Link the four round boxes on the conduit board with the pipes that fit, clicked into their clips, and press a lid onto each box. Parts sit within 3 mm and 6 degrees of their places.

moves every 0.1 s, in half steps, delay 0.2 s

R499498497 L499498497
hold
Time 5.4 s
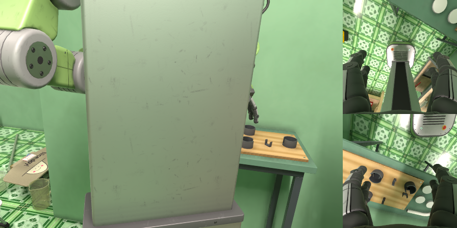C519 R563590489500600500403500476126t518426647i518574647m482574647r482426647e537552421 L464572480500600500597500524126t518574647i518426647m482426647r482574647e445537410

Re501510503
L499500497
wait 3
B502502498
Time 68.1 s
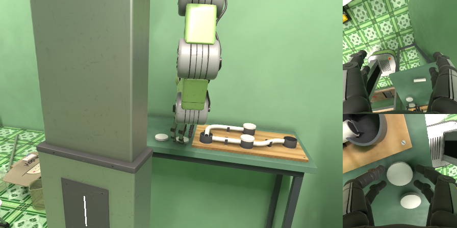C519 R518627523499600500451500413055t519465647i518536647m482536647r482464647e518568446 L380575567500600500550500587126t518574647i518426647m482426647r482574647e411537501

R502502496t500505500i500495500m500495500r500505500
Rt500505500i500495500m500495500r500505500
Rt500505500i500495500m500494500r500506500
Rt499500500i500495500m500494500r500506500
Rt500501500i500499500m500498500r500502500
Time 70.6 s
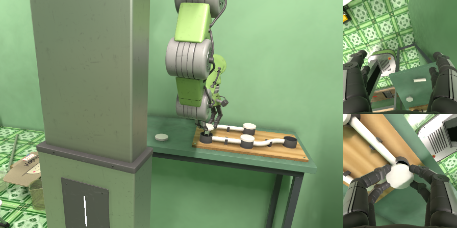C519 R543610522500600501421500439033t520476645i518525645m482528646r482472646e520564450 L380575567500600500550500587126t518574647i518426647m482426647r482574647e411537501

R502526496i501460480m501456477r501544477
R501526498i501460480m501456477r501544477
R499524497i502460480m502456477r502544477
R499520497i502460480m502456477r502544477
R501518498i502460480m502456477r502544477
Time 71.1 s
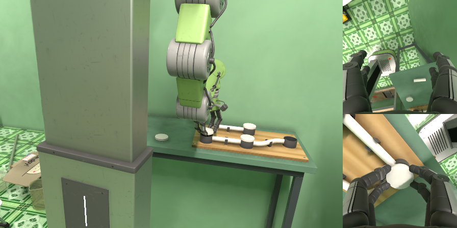C519 R543617521500600500421500439033t520476645i518525645m482528646r482472646e520566449 L380575567500600500550500587126t518574647i518426647m482426647r482574647e411537501

R501518498i502460480m502456477r502544477
R501522498t497530486i502455475m502451472r502549472
R501524498t498535482i500451470m500448468r500552468
Rt498538478i500447464m500444462r500556462
R501524498i500447465
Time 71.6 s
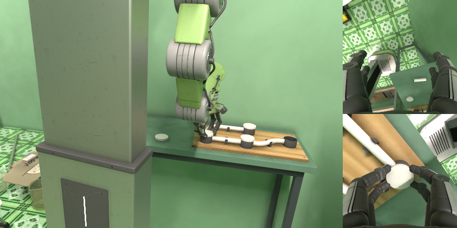C519 R543618521501600501421501439033t520477645i518525645m482528646r482472646e520566449 L379575566500600500550500587126t518574647i518426647m482426647r482574647e411537501

R501520498m500444463
R501510498r500555463
R501502498
R501496498
R499492497
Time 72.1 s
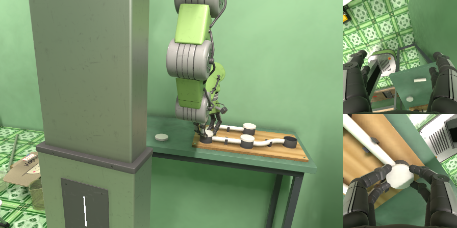C519 R543618521500600500421500438032t521478644i518525645m482528646r482473646e520566449 L380575567500600500550500587126t518574647i518426647m482426647r482574647e411537501

hold
hold
hold
hold
R500496500t498520492i500469487m500467487r500533487
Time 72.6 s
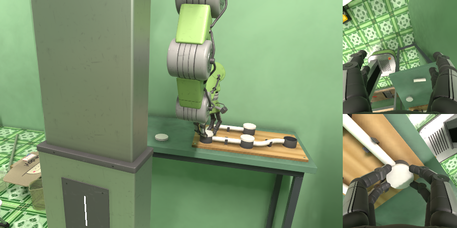C519 R543618521500600500421500438032t521478644i518525645m482528646r482472646e520566449 L380575567500600500550500587126t518574647i518426647m482426647r482574647e411537501

Rt500501500i500499500m500499500r500501500
R501498498t500499500i500501500m500501500r500499500
R501498498t500499500m500501500r500499500
R499496497t500499500i500500499m500501500r500499500
R498490499t500498500i500501500m500501500r500499500
R489474499t499490500i500508500m500507499r500492499
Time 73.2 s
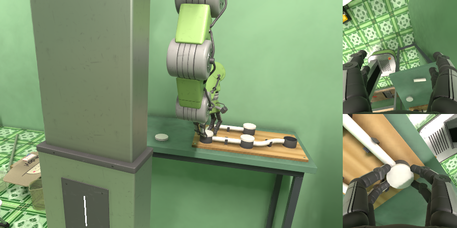C519 R544617521500600500421500438038t521475645i518528646m482531647r482470647e520566449 L380575567500600500550500587126t518574647i518426647m482426647r482574647e411537501

R475460501t498481501i500516501m500513500r500487500
R447464503500504500500t498484501i500514501m500511500r500489500
R421476506498506499500t498491501i500508500
R406488510500508500500i500502500
R401496512499508502500t499500500
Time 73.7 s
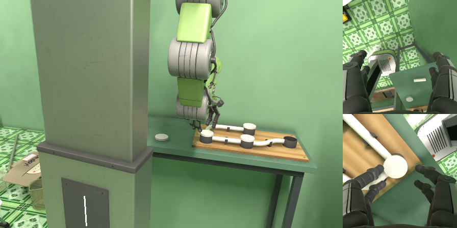C519 R535610522500600500420500440069t519457646i518542647m482542647r482458647e519564449 L380575567500600500550500587126t518574647i518426647m482426647r482574647e411537501

R402500510499508502500
R402502510501508503500
R402506510501508503500
R408512511501508503500
R430530506
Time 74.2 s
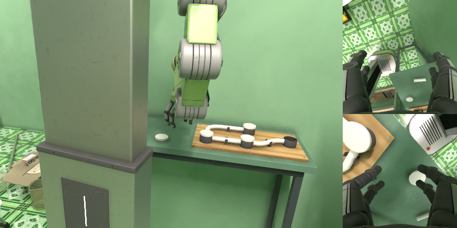C519 R509609526501600500416501446070t518457646i518543646m482543647r482458647e516566452 L380575567500600500550500587126t518574647i518426647m482426647r482574647e411537501

R454542502499502502500
R478530500
hold
hold
hold
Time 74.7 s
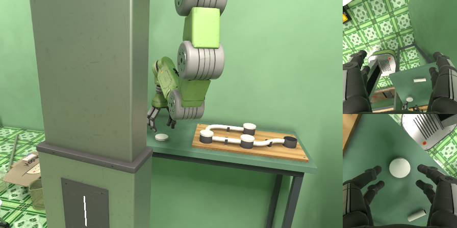C519 R495616528501600499414500449070t518457646i518543646m482543647r482457647e514567455 L380575567500600500550500587126t518574647i518426647m482426647r482574647e411537501

R504522497502502501500t500503500i500497500m500497500r500503500
R504542497504502502500t500505500i500495500m500495500r500505500
R504546497t500505500i500495500
R503538499t500505500i500495500m500495500r500505500
R501528498t500505500i500495500m500495500r500505500
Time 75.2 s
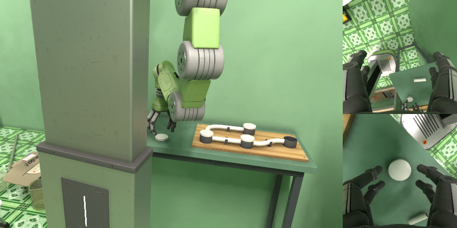C519 R495622527500600500414500450064t518460646i518540646m482540647r482460647e515569453 L380575567500600500550500587126t518574647i518426647m482426647r482574647e411537501

R502518496t500505500i500495500m500495500r500505500
Rt500505500i500495500m500495500r500505500
R501500498t500505500i500495500m500495500r500505500
Rt500505500i500495500m500495500r500505500
Rt500505500i500495500m500495500r500505500
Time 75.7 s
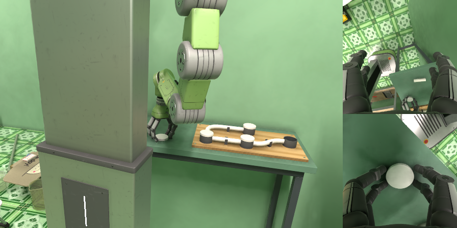C519 R495628527500600501414500450051t518467646i518534646m482534647r482467647e515570452 L380575567500600500550500587126t518574647i518426647m482426647r482574647e411537501

Rt500505500i500495500m500495500r500505500
Rt500499500i500495500m500499500r500505500
Rt500508498i500487497m500486497r500513497
R501498498t500525491i500464486m500463485r500536485
R501480498t500540480i500447468m500446468r500553467
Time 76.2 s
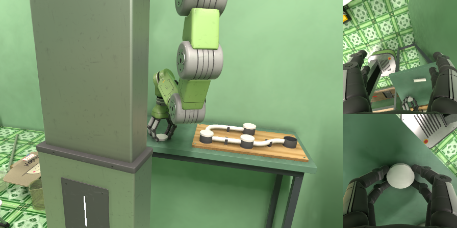C519 R495628527500600501414500450044t518471647i518530647m482531647r482471647e515570452 L380575567500600500550500587126t518574647i518426647m482426647r482574647e411537501

R503456499t500542476i500445463m500444462r500556461
R508430497500502500500t499540477i500446464m500445464
R518414495500506500500t498538479m500445464
R547422494500510500500
R580442495498514499500
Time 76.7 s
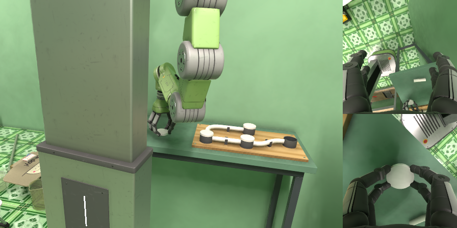C519 R496617527500600501413500450035t520476645i518527646m482528646r482474646e515568453 L380575567500600500550500587126t518574647i518426647m482426647r482574647e411537501

R603470494497514501500
R612490494498514499500e512486493 Le500502500
R614500493498514499500
R613500491499514497500 L501498498
R613500491501514498500
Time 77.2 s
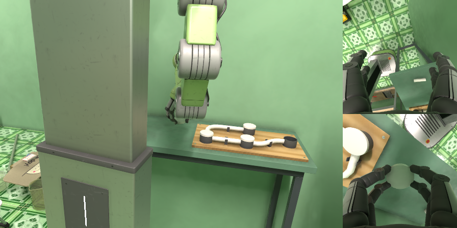C519 R520606526499600501408499461035t520476645i518527646m482528646r482474646e518564451 L380575567500600500550500587126t518574647i518426647m482426647r482574647e411537501

R613500491501514498500
R615500491499514497500
R615500491499514497500
R614500493499514497500
R615498491499512497500
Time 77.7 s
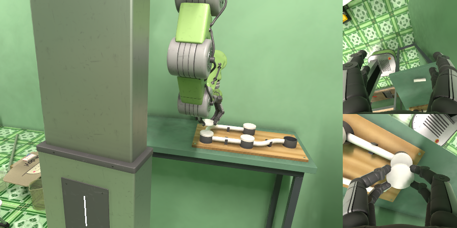C519 R550607525499600501404499473035t520476645i518527646m482528646r482474646e523563456 L380575567500600500550500587126t518574647i518426647m482426647r482574647e411537501

R613498491501512498500
R613500491501514498500
R614500493499514497500
R614498493499514497500
R615498491501514498500
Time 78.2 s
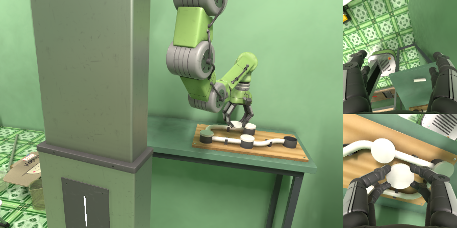C519 R580607523499600501401499485035t520476645i518527646m482528646r482474646e535560464 L380575567500600500550500587126t518574647i518426647m482426647r482574647e411537501

R615498491501514498500i501446464m501444464r501555463
R613498491501514498500
R613498491502514496500i501446464m501444464r501555463
R613498492502514496500i501446463m501444463r501555462
R608502492501512498500i501446463m501444463r501555462
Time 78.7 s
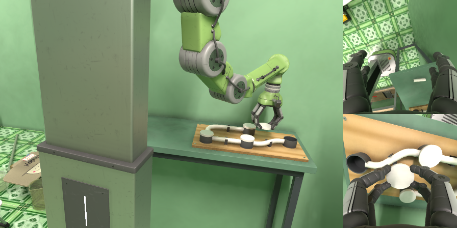C519 R610607521498600500400498498035t520476645i518527646m482528646r482474646e554553473 L380575567500600500550500587126t518574647i518426647m482426647r482574647e411537501

R588512494501510498500t498537480i501446464m501444464r501555463
R563522495i501446464m501444464r501555463
R533516496500504496500i501446464m501444464r501555463
Ri502446463m502444463r502555462
Ri502446463m502444463r502555462
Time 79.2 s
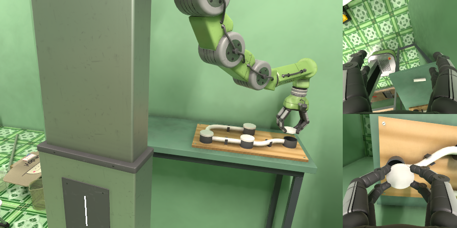C519 R633610520499600500400499506035t520476645i518527646m482528646r482474646e569543477 L380575567500600500550500587126t518574647i518426647m482426647r482574647e411537501

Ri502446463m502444463r502555462
Ri502446464m502444464r502555463
Ri502446464m502444464r502555463
Ri502446464m502444464r502555463
Ri502446463m502444463r502555462
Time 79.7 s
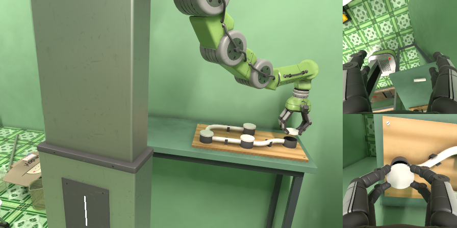C519 R633610520500600500400500507035t520476645i518527646m482528646r482474646e569543477 L380575567500600500550500587126t518574647i518426647m482426647r482574647e411537501

Ri502446463m502444463r502555462
R496498498i502446463m502444463r502555462
Ri502446464m502444464r502555463
Ri502446464m502444464r502555463
R499504497i502446463m502444463r502555462
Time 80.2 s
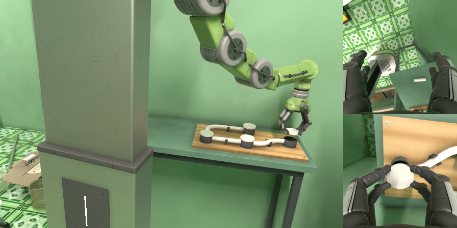C519 R633611520500600500400500507035t520476645i518527646m482528646r482474646e569544477 L380575567500600500550500587126t518574647i518426647m482426647r482574647e411537501

R499516497i502446463m502444463r502555462
R498522495i502446463m502444463r502555462
R497522496i502446464m502444464r502555463
R497524496i502446464m502444464r502555463
R498520499i502446463m502444463r502555462
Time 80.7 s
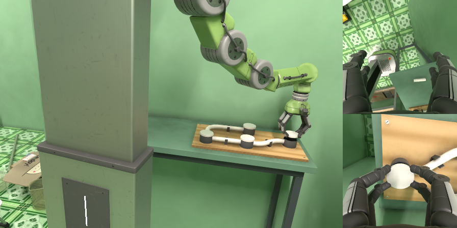C519 R633615520500600500400500507035t520476645i518527646m482528646r482474646e569544477 L380575567500600500550500587126t518574647i518426647m482426647r482574647e411537501

R498518499i502446463m503444463r502555462
R498516499i503446463m503444463r503555462
R497518496i503446463m503445464r503555462
R497522496i503446464m503445464r503554463
Ri503446464m503445464r503554463
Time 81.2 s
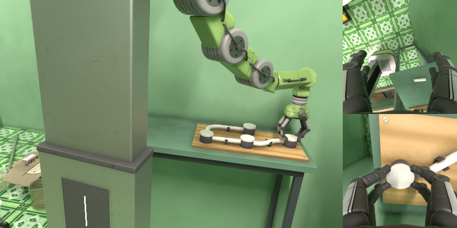C519 R633618520501600501400501507035t520476645i518527645m482528646r482474646e570543478 L379575566500600500550500587126t518574647i518426647m482426647r482574647e411537501

Rt498538479i500446465
R498516499
R496508498
R496500498
R498494499
R496490498
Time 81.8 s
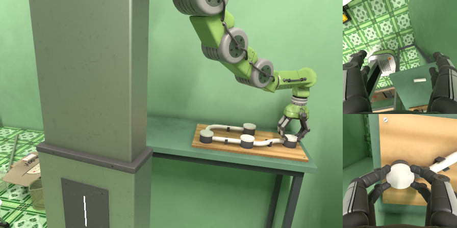C519 R633618520501600500400501507035t520476645i518527645m482528646r482474646e570544478 L380575567500600500550500587126t518574647i518426647m482426647r482574647e411537501

hold
R498490499
hold
hold
R498492499t499521492i500468487m500467487r500532487
